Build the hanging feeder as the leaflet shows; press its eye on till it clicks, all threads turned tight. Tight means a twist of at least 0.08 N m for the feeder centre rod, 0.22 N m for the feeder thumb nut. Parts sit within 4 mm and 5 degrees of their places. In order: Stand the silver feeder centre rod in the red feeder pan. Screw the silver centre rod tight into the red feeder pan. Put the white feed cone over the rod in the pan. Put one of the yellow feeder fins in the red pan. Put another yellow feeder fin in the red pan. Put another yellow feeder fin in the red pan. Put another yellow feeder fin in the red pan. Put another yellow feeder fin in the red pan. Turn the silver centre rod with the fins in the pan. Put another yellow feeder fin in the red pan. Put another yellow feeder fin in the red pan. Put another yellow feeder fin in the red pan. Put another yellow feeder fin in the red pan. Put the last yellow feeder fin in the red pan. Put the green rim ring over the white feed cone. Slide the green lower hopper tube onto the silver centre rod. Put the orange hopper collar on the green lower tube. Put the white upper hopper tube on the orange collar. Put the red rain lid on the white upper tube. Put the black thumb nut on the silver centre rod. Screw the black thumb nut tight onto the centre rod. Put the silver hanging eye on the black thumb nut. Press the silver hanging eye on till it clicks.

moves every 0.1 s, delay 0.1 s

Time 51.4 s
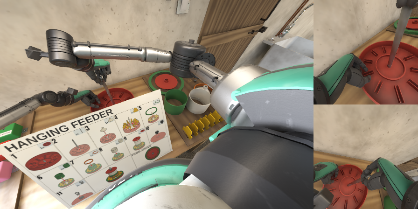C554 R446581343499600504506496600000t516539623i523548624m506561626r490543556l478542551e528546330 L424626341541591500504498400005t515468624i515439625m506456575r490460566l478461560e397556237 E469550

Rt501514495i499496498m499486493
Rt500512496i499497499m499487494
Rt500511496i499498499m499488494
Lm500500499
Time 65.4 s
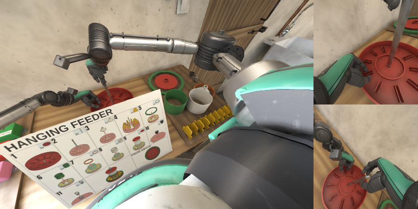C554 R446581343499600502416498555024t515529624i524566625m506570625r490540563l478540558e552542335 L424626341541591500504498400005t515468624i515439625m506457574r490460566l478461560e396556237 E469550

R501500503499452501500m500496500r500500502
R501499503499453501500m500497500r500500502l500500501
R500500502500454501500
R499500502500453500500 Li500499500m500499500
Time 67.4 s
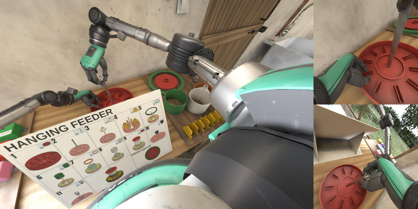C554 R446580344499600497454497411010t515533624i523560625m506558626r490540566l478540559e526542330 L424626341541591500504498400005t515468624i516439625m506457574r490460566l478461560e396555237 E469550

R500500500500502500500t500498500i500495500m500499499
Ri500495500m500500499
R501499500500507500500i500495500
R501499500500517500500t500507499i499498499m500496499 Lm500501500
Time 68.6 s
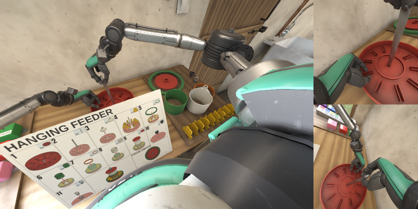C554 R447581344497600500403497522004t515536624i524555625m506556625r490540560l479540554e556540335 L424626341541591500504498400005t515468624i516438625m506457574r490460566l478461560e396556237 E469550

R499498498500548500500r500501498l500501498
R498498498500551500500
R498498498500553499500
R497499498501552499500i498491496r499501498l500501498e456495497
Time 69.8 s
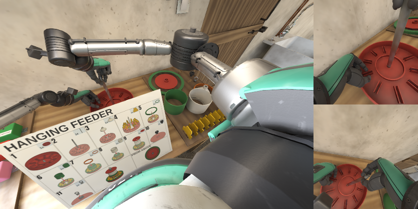C554 R446581344500600503507497600005t515536624i524555625m506556625r490543556l478542551e528540331 L424626341541591500504498400006t515468624i516438625m506456575r490460566l478461560e396555237 E469550

Rt500504499i500498500m500497499
R500498500500499499500t500501500i501500500m501500500
Rt500499500i500501500m501502500
R500499499500498500500t500499500i500502500m500502500
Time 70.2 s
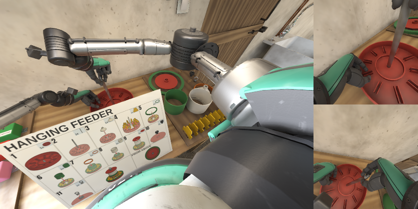C554 R446581344501600503507497600008t515534624i524556625m507557626r490543556l478542551e528539331 L424626341541591500504498400006t515468624i516438625m506456574r490460566l478461560e396555237 E469550

R500499499500491500500t500498500i500502500m500502500
R501500500500483500500t500496500i500505500m500505500e517496505
R501500500500472501500t500495500i500507500m500508499r500499502l500499501
R502500500500463501500m500506500r500498506l500498505
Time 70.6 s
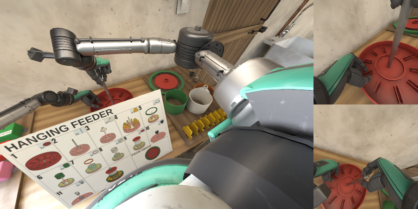C554 R446581344499600503481497598017t515530624i524561625m507563625r490543556l478541551e535539334 L424626341541591500504498400006t515468624i516438625m506456574r490460566l478461560e397556237 E469550

R503500500500457500500i499504500r500498505l500499504
R502500500500454500500r500497505l500499503e539500504
R501500500500452500500m500499500r500498503l501498503
R501499501500452501500r500499503l501499503
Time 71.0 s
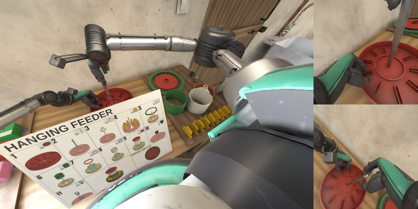C554 R446581344499600502424498564022t515528624i523565625m507566626r490539563l478539556e551539335 L424626341541591500504498400006t515468624i516438625m506456574r490460566l478461560e396556237 E469550

R501499502499453501500
R501500502499454501500l500500502
R501500502500454501500r500501501
R500500503500454500500r500501501l500500501
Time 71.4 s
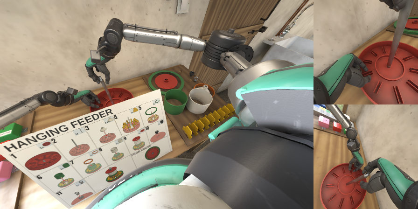C554 R447581344498600501400498500022t515528624i523565625m507565625r490539565l478538559e555542335 L424626341541591500504498400006t515468624i516438625m506456574r490460566l478461560e396555237 E469550

R499501502499454500500r500501501
R499501501499453500500r500500501
R500500501500453500500r500500501
R499500501500455500500e452493492
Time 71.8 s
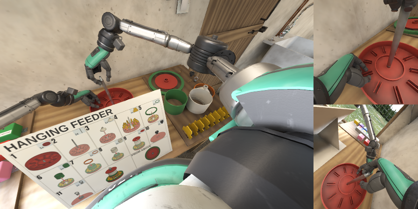C554 R447580345499600498424498435022t515528624i523565625m507565625r490540566l478539559e540545334 L424626341541591500504498400006t515468624i516438625m506456574r490460566l478461560e396555237 E469550

R499500500500462500500
R500499500500471500500
R500499500501482500500
R500500500501493500500
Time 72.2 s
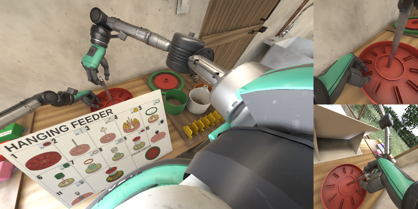C554 R447580345499600497460497408022t515528624i523565625m507565625r490540566l478539559e524541330 L424626341541591500504498400006t515468624i516438625m506456574r490460566l478461560e397556237 E469550

hold
R501500501
Rm500499500
Rt500504500i500496500m500494500
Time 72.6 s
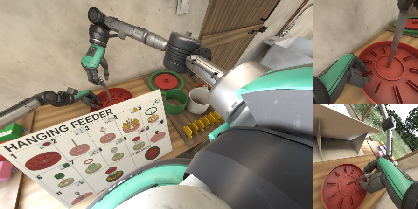C554 R447580345499600497461497408022t515528624i523565625m507565626r490540566l478539559e524541330 L424626341541591500504498400006t515468624i516438625m506456574r490460566l478461560e396556237 E469550

R500500500500501500500m500499500
R500500500500502500500t500504500i500496500
Rt500504500i500495500
R501500500500502500500i501500500
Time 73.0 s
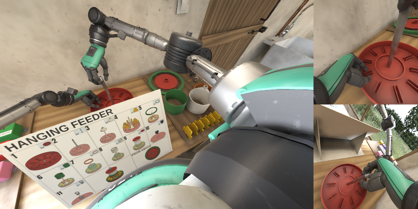C554 R446580345499600497459497409015t515533624i524561626m507564626r490540566l478539559e524541330 L424626341541591500504498400006t515468624i516438625m506456574r490460566l478461560e396556237 E469550

Rt500504500i500501500
R500499500501502500500t499504501
Rt499504500
R500500500500507500500t500505500
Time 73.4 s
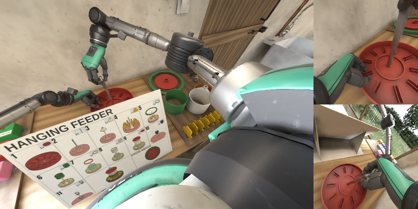C554 R447580345499600498457498410011t515537625i524562626m507564626r490540566l478539559e526542330 L424626341541591500504498400006t515468624i516438625m506456574r490460566l478461560e396556237 E469550

R500500499500517500500t500506500
R501500499500529500500t501505498i500497499m499497499e536504510
R501499498500540501500t501511496i499493498m499494498r500500497l501501498
R501499497500546501500t502514494i499491497m499492497
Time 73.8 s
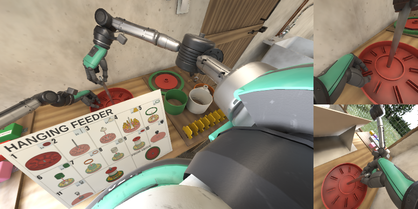C554 R447581345499600499424499435006t514540624i524561625m506563625r490540565l479539559e540543334 L424626341541591500504498400006t515468624i516438625m506456574r490460566l478461560e396556237 E469550

R500499497499549501500t503515493i498491497m500493497r500500497l501501497
R499498497499549501500t503518492i498490496m500492496r500500497
R499498497500547501500r500500497l500500498e523486501
R498498497500545501500i498490497m500493497r500500497l500500498
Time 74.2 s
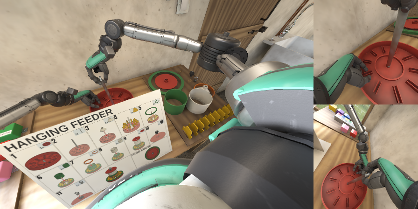C554 R447581344498600501400498502004t514541624i524560625m506561624r490540561l479540556e555541335 L424626341541591500504498400006t515468624i516438625m506456574r490460566l478461560e396556237 E469550

R498497498500546501500t504519492r500500497l500500498e500493501
R498497498500548500500l500501498
R498498499500551500500r500501497l500501498
R498498499500553500500
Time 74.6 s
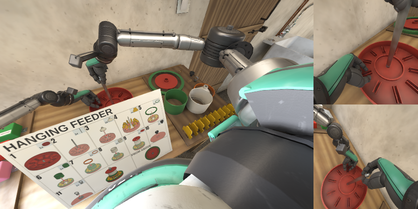C554 R446581343498600502426497567004t514541624i524560625m506561624r490540558l479541553e551539335 L424625341541591500504498400006t515468624i516438625m506456574r490460566l478461560e396555237 E469550

R498498500500552500500
R498498501500548499500r499501499l500501499e456497494
R499498501500539499500 Li500501500
R500498500500529499500
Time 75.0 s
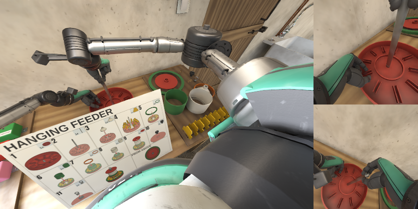C554 R446581343499600503486497599004t514541624i524560625m506561624r490541557l478542552e534539333 L424626341541591500504498400006t515468624i516438625m506456574r490460566l478461560e397555237 E469550

R500499500500517499500r500502499l500500499
Rt504516494i498491497m500494498
Rt504513495i498493497m500496498
hold
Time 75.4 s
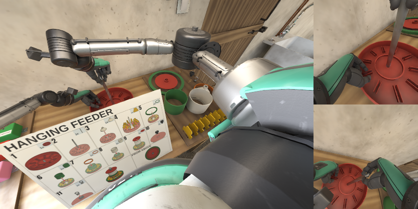C554 R446581343500600503501497600004t514541624i524560625m506561625r490543556l478542551e530539332 L424626341541591500504498400006t515468624i516438626m506456574r490460566l478461560e396555237 E469550

Rt503510496i498494498m500497499
Rt501504499i500498500m500499500
R501498500500499500500t499500500i501500500m500501500 Li499501500
R501498500500498500500t500499500i500501500m500501500
R500499500500497500500t500499500i500502500m500502500
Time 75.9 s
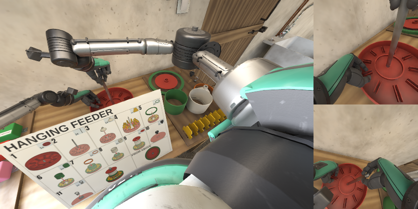C554 R446581343500600503500497600008t514539624i525561625m506562625r490543556l478542551e530539332 L424626341541591500504498400006t515468624i515439626m506456574r490460566l478461560e397555237 E469550

R501500499500490500500t500499500i500502500m500503500 Li500501499
R501500499500480500500t500495500i500505500m500505500r500499501l500500501
R501500500500468500500t501491500i500503500m500505500r500498504l500499504e531497507
R502500500500459500500m500502500r500499503l501497504
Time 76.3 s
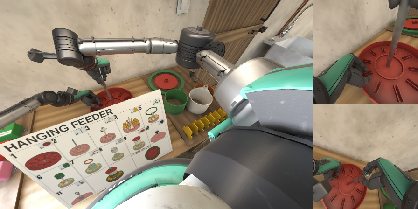C554 R446581343500600503477497597015t514535624i524565625m506566625r490542556l478542551e538538334 L424626341541591500504498400005t515468624i516439625m506456574r490460566l478461560e397556237 E469550

R503499500500452500500i499500500m500499500r500499506l501499504
R503500500500448500500t500498500m500497500 Li499499500
R502500501500449501500t500499500l500500502e532501500 Li500499500
R501499502499452501500r500500502l500500502
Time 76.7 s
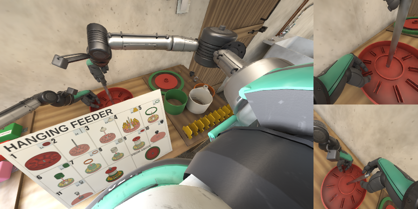C554 R446581343499600502418498558021t515529624i523566625m506566625r490541563l478540556e553539335 L424626341541591500504498400005t515468624i516439625m506456574r490460566l478461560e396555237 E469550

R500499502499454501500r500500502
R500500502499454501500r500500502l500500502
R500500502500453501500
R500501502500451500500r500499501
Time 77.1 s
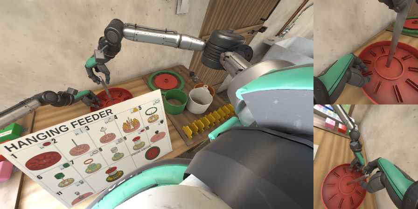C554 R447581344498600500400498491021t515529624i523566625m506565625r490541565l478540558e552542335 L424626341541591500504498400005t515468624i516439625m506456574r490460566l478461560e396556237 E469550

R499501502500450500500l501500501
R499501501500450500500
R499500500500454500500
R499499499500464500500
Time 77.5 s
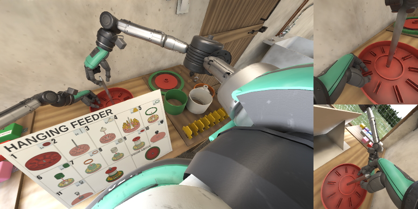C554 R446581345498600498433497426021t515529624i523566625m506565625r490540566l479540559e533544332 L424626341541591500504498400005t515468624i516439625m506456574r490460566l478461560e396556237 E469550

R499499499500475500500
R500500500501487500500l500499500
hold
hold
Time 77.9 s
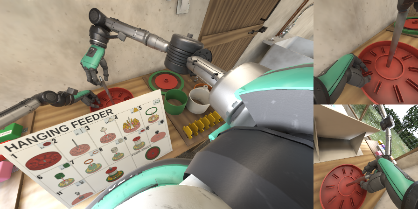C554 R446581345498600497459497409021t515529624i523566625m506565625r490540566l479539559e525542330 L424626341541591500504498400005t515468624i516439625m506456574r490460566l478461560e397556237 E469550

hold
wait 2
R500500500
R500501501
hold
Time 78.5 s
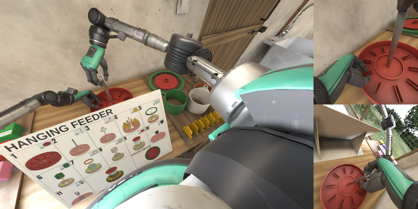C554 R446581345499600498459497409021t515529624i523566625m506565625r490540566l479539559e525542330 L424626341541591500504498400005t515468624i516439625m506456574r490460566l478461560e396556237 E469550

hold
hold
Rt500504500i500496500m500497500
R500499499500501500500t500505500i500495500m500496500
R500499500500502500500i500495500m500496500
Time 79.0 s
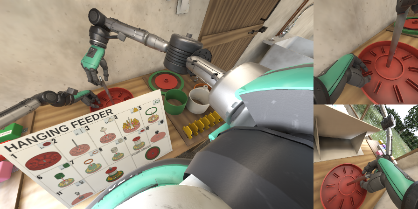C554 R446581345499600498458497409016t515531624i523563625m506563625r490540566l479539559e525542330 L424626341541591500504498400005t515468624i516439625m506456574r490460566l478461560e396556237 E469550

R501500500t500504500i500495500m500496500
R501500500499502500500t500504500i500495500m500496500e502497502
Rt500504500i500495500m500501500
R500500500500502500500t500504500i500494500
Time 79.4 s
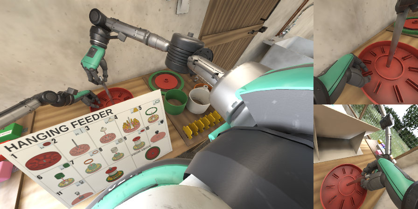C554 R446581345499600497456497410008t515536625i524557626m506560625r490540566l479539559e526542330 L424626341541591500504498400005t515468624i516439625m506456574r490460566l478461560e397556237 E469550

R500500500501503500500t500503499i500498499m500497499
R501500500500511500500t501510496i499495497m500494498r500501498l500501498
R501500500500521500500r500500497l501500497
R500499500500533500500t502511496i498495498m500494498r500500497l501501497
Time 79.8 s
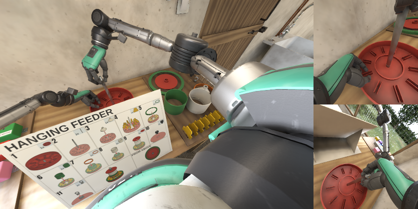C554 R446581345499600498441497419005t515537624i524556625m506560625r490540564l479539558e532543332 L424626341541591500504498400005t515468624i516439625m506456574r490460566l478461560e397556237 E469550

R500498501500543500500t502512496i498494498m500493498r500500497l501501497
R500498500500548501500t502514495i498492497m500492497r500500497e547496506
R500498499500550501500t502517494i498490497m500491496r500500497l500500498 Li500500501
R500498498500548501500t502519492i498490496m499490495r500500497l500500498
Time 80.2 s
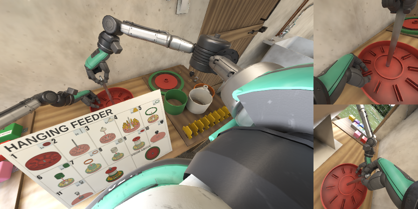C554 R446582345498600500403498476005t515538624i524556625m507559625r490540560l479540555e551543335 L424626341541591500504498400006t515468624i516439625m506456574r490460566l478461560e396556237 E469550

R499498498500546501500l500500498
R499498498499546501500r500501498l500501498
R498497498499546500500r500501498l500501498
R498498498500547500500
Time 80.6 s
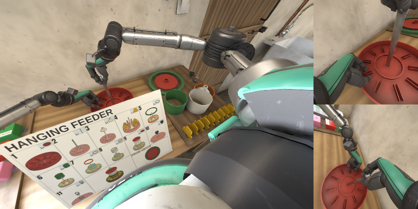C554 R446582344498600501410498543003t515538623i524555625m505559625r490541558l478541552e554539335 L424626341541591500504498400006t515468624i516439626m506456574r490460566l478461560e396556237 E469550

R498498498500551500500
R498498499500553500500t503518493i498492497r499501499l500501499
R498498499500551499500
R498498499500546499500
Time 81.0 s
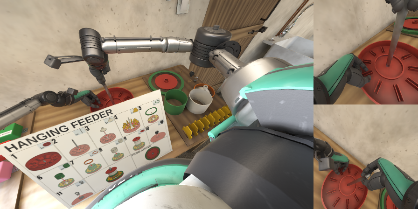C554 R445582344498600503464497593003t515538623i523555625m505559625r490542556l478542551e540539334 L424626341541591500504498400006t515468624i516439626m506456574r490460566l478461560e397556237 E469550

R499498499500537499500r500502499e463498492
R500498499500526499500
R500498500500513499500
R500498499500504499500
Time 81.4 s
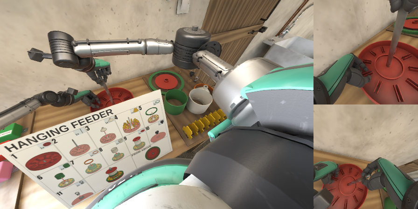C554 R445582344499600504503496600003t515538623i523554625m505559625r490543555l478542551e529539332 L424626341541591500504498400006t515468624i516439626m506456574r490460566l478461560e397556237 E469550

R501498499
Rm500489495
Rt502512496i499494498m500493497
R501498500500499500500t500503499i500499499m500498499
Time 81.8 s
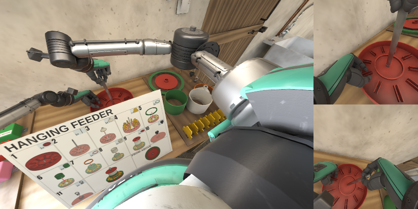C554 R445582344500600504504496600004t515538624i524555625m505559625r490543555l478542551e528539331 L424626341541591500504498400006t515468624i516439626m506456574r490460566l478461560e397556237 E469550

Rt500499500i500501500m500501500
R500498499500499500500t500499500i500502500m500502500
R500498499500495500500t500499500i499502500m500502500
R501499499500487500500t500498500i499502500m500502500
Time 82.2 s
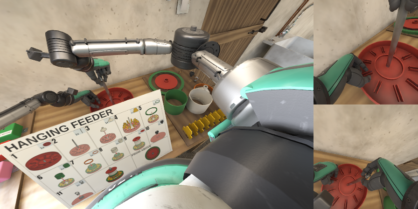C554 R445581344500600504500496600008t515536624i524557625m505562625r490543555l478542551e529539332 L424626341541591500504498400006t515468624i516439626m506456574r490460566l478461560e397556237 E469550

R502500500500477500500t500494500i500508500m500506500r500499502l500499501
R502500500500466500500t500493500i500509500r500496504l501497503
R502500500500457500500i500506500m501503500r500499505l500498504e540498507
R502500500500452500500m501499500r500499503l501499506
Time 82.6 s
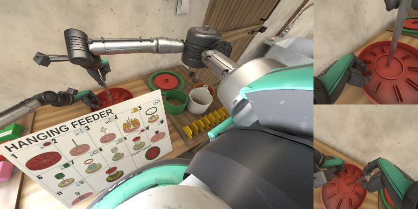C554 R445582344499600503453497588022t514530624i523566625m505567625r490540559l478540553e542538335 L424626341541591500504498400006t515468624i516439626m506456574r490460566l478461560e397556237 E469550

R502500500500450500500r500500506
R502500501499451501500l501500504
R501499502499452501500r500500504l500500502
R501499502500454501500r500500502
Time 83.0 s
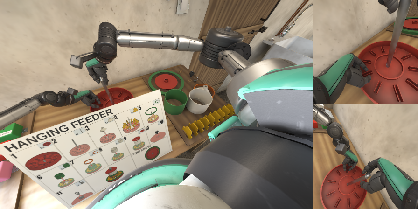C554 R446582344498600501406498534022t514529624i523566625m506566625r490540565l479540559e554540335 L424626341541591500504498400006t515468624i516439626m506456574r490460566l478461560e396556237 E469550

R500500502500455501500l500500501
R500501503499454500500
R500501502499452500500
R499501502500451500500
